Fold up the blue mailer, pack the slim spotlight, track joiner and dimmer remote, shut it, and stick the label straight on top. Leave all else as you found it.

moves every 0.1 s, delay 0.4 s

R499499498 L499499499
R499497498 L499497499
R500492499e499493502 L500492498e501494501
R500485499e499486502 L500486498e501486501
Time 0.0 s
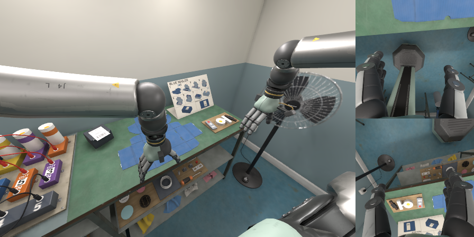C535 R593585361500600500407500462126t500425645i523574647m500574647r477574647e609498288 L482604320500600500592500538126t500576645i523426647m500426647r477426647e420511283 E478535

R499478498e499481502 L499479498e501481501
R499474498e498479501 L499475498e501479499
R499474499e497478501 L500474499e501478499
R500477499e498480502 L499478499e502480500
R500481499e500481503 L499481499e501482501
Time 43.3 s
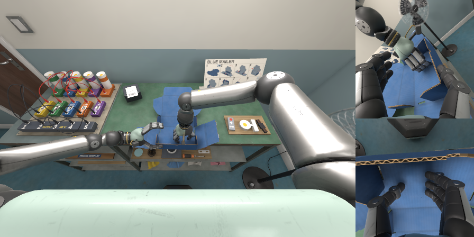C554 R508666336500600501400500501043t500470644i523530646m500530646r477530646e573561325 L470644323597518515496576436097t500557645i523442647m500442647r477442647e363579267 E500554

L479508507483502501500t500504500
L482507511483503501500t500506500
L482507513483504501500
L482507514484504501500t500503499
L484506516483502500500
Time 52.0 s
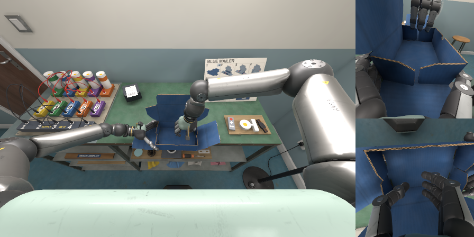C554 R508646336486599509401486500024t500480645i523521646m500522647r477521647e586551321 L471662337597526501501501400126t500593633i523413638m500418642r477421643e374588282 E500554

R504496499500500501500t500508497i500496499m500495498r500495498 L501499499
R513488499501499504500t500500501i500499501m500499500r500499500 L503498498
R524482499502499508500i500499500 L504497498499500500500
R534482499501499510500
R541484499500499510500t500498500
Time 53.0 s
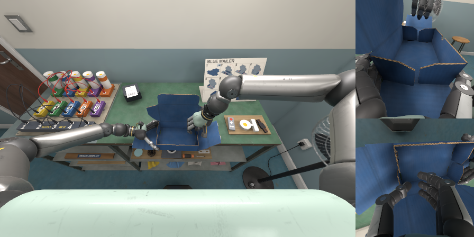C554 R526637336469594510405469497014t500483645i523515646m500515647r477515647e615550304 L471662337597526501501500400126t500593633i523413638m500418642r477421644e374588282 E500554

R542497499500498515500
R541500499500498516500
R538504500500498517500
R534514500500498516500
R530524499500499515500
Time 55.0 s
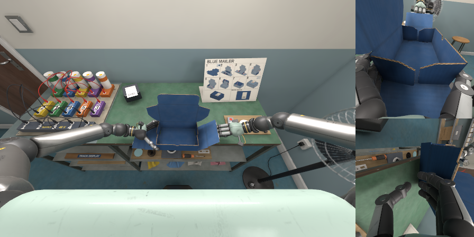C554 R556656336420560507440420493014t500483645i523515646m500515647r477515647e637564273 L471662337597526501501500400126t500593633i523413638m500418642r477421644e374588282 E500554

R500499499
hold
R499498499t500499500i500501500m500501500r500501500
R492489497501500501500t500495500i500504500m500504500r500505500
R482478495501501502500t500492500i500508500m500508500r500508500
R473475495501501502500t500492500i500508501m500508500r500508500
R469479497r500507500
R465485499500500498500i500503500r500505500
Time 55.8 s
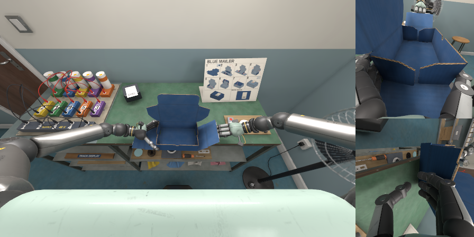C554 R555654335420559507441420492016t500482645i523516646m500516647r477516647e637563272 L471662337597526501501500400126t500593633i523413638m500418641r477421644e374588282 E500554

R463491499500500495500r500504500
R466495499500501490500
R471499499499502485500e486495529
R479502499500502483500r500501500
R484504498500502482500r500499500
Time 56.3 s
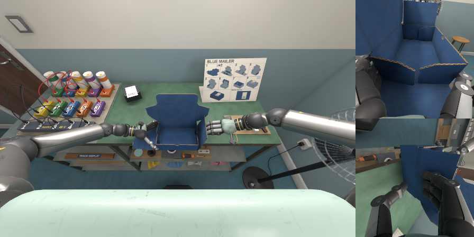C554 R538645335421561508439421492031t500475645i523524647m500524647r477524646e636563275 L471662337597526501501500400126t500593633i523413638m500418641r477421644e374588282 E500554

R488506498500502482500i500505502
R491507499500502481500i500507503
R493507499499502481500i500508503
R494507499499502481500i500508503
R495508498499502481500i500507502
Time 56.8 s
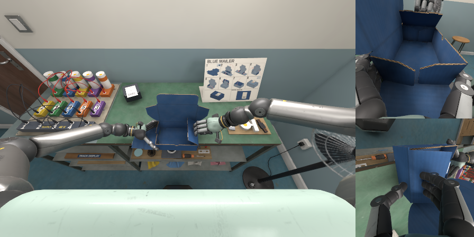C554 R528647334443582510418443495031t500474645i523519645m500524647r477525646e628560290 L471662337597526501501500400126t500593633i523413638m500418641r477421643e374588282 E500554

R496510498499502481500i500506502
R497513499499502481500e454493535
R498515499498502481500e450493533
R498522499497502483500i500499501
R498531499496502486500i500498500r500499500
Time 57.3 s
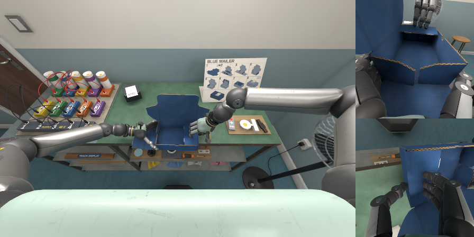C554 R526650334474596510404474499032t500474645i523527647m500524647r477524646e611556308 L471662337597526501501501400126t500593633i523413638m500418641r477421643e375588282 E500554

R501525499498501491500i500497499r500496500
R504512498t500509497i500493497m500496499r500497499
R505503498t500518494i500489497m500491498r500493498
R506501498t500525490i500486496m500487496r500489497
R504500499r500489497
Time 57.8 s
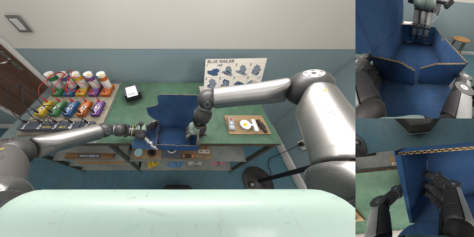C554 R525662334500600506400500502034t500473645i523527648m500525647r477523646e590558320 L472662337597526501501501400126t500593633i523413638m500418641r477421643e375588281 E500554

R502499500t500518493i500490497m500490497r500489497
R501499499t500514495i500492498m500492498r500491498
R501499499t500512496m500493499
R501499499t500512496i500494499m500494499r500493498
Rt500513495i500494499m500493499r500492498
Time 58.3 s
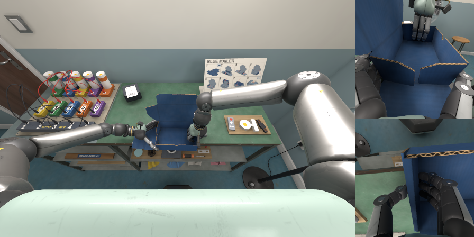C554 R527662334501600506400501502006t500489640i523513644m500513643r477512644e591558319 L471662337597526501501500400126t500593633i523413638m500418641r477421643e375588282 E500554

Rt500514494i500493498m500492498
Ri500492498r500491497
Rt500515494m500491497
Rr500490496
Rt500516493i500492497
Rt500517492i500491497m500491496r500490496
